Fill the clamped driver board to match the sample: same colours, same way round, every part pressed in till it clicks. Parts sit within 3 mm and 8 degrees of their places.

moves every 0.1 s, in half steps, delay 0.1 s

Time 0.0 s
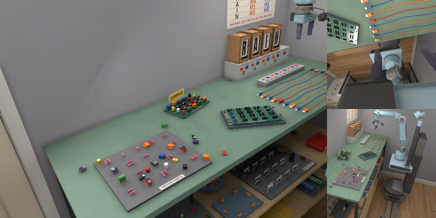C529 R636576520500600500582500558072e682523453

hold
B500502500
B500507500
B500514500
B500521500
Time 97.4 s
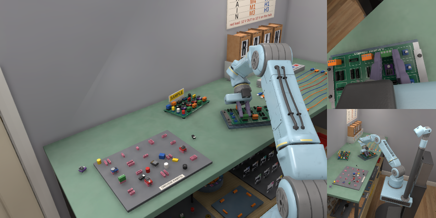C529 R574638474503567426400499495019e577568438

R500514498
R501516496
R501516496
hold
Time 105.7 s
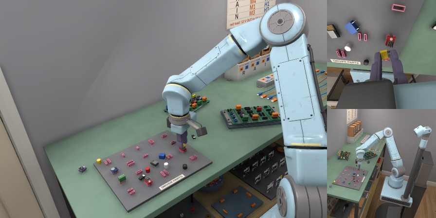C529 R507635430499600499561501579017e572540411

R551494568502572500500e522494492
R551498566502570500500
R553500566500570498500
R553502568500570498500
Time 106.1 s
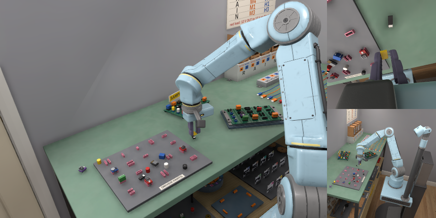C529 R518634445499600500593501537017e577538409

R551506568502570500500
R551512566500570500500e511514518
R550520564500568500500e512520524
R543538556500558500500e507524532
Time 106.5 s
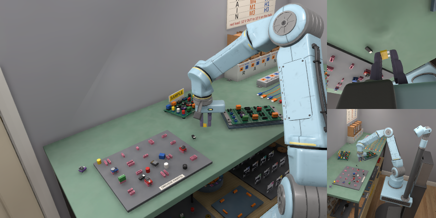C529 R529636460500600500599500484017e579540411

R535550545502544498500e502526535
R520546526502524498500
R507534507500508500500
R500522498
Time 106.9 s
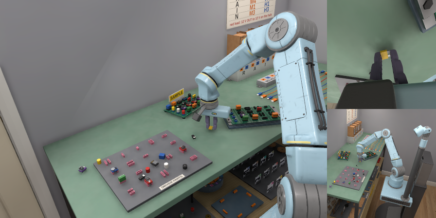C529 R535645468500600500591500458017e580545418

R500514500
hold
hold
R500504500500500500510
R500504500500500500505
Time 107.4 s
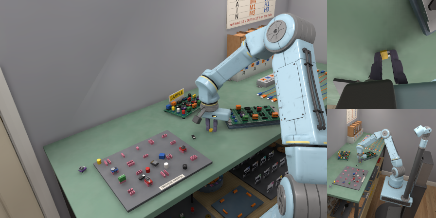C529 R535647468500600500590500457017e579547420

hold
hold
R498500500
R496496501
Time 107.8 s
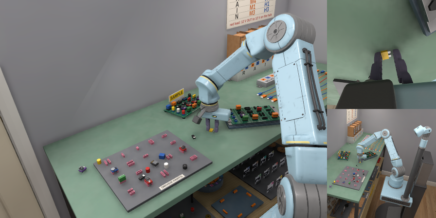C529 R535647468500600500590500457022e580547420

R496486501
R498474500
R500472500493488503500
R498480500483468507500
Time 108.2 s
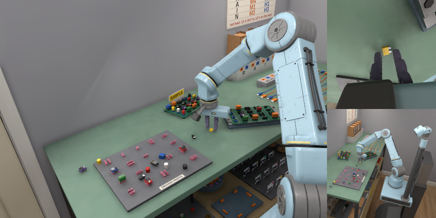C529 R535643468500600499591500458022e579546418

R498490502472454507500
R498492500466444506500
R496492499465442504500e502550547
R494492499464442500500e484552548
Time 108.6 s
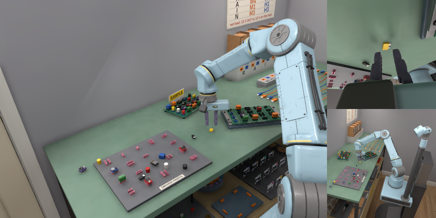C529 R534640468499597478600499494022e583551424

R490496500464440496500
R488498500463438491500
R490498498466440486500
R490498498469442482500
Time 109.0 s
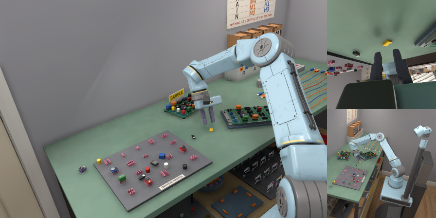C529 R532639468518588456592500538022e576562434

R488500498469440480500
R488502500470440476500
R490500500476442474503
R490500500480448474500
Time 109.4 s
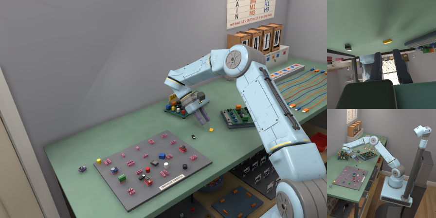C529 R530639468548574452570500571022e557569437

R492500499486458477500
R494504499493472484500e463508493
R498504500495484491500
hold
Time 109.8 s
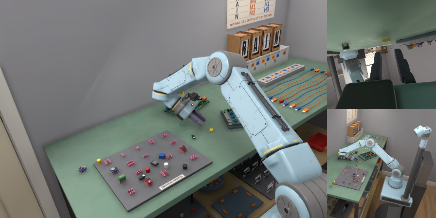C529 R528640467572559465544500590025e543571434

hold
hold
hold
R513508494
R526518488502500502500
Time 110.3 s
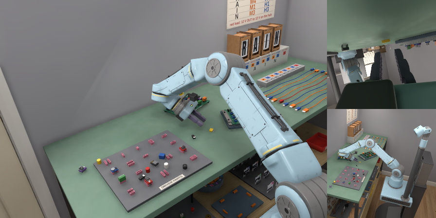C529 R528640467573558465543500590025e542571434

R530522489
R524520490
R516516491
R513510494
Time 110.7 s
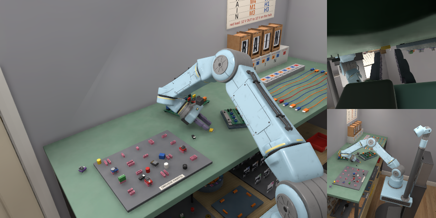C529 R534644465573559466543500590025e548570436

R511506498
R506502501
hold
R500500500500500500475
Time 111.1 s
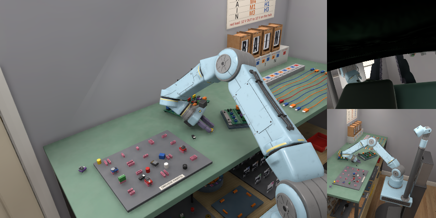C529 R536646464573559466543500590025e550570436

R500500500
hold
hold
hold
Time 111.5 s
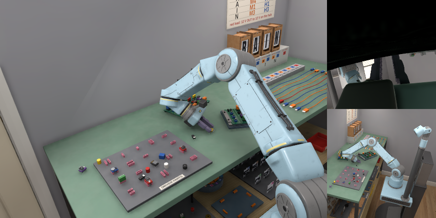C529 R536646464573559466543500590018e550570436

hold
R500486500
R504470501500502502500
R517450507506510511500
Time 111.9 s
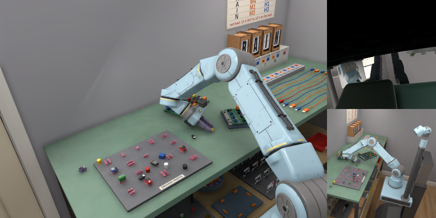C529 R536646464573559465543500590018e550570436

R534438514512518522500e570452482
R553446519520528534500
R565466524528534539500
R572478527533538542500
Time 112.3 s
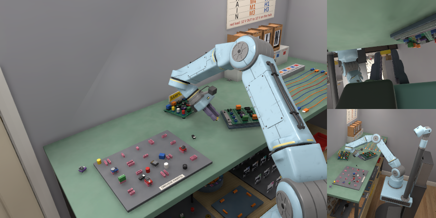C529 R543633467557573463554500584018e563560432

R574486527537538541500
R576492530540538537500e622468452
R576496530542538536500
R576500528545538532500
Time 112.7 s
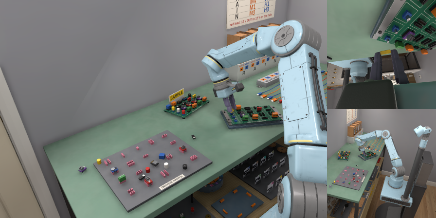C529 R559630474522594475576499565018e590552423

R576500530548538529500
R576500530550538525500
R576502530551538521500e565480430
R572504527550534517500e549484440
